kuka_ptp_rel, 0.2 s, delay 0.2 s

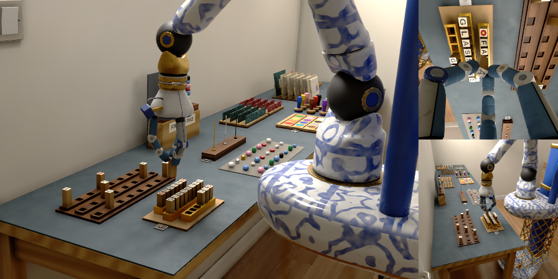R joints -50 19 -33 122 16 42 38, 412 132 122, 2 1 -100, 85 -53 1, 10, tips 0 -24 147, 7 4 146, -7 4 145. Torso joints 519. Base. Camera -155 1070 482, 43 -86 -28, -89 -46 4

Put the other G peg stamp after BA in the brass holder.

PTP_REL {A1 -0.63, A2 -1.82, A3 2.92, A4 4.34, A5 -1.86, A6 -3.28, A7 -7.05}
GRIP(0.0)
